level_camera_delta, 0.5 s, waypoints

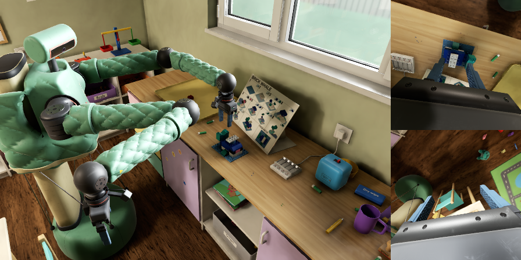R -302 754 553, 0 100 0, 24 0 -97, 110. L 120 775 1149, 1 100 0, -57 0 82, 52. Camera 1712, -2 58 81, 100 3 0

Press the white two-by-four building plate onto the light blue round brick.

R501500500500502500500 L494491496500500500500
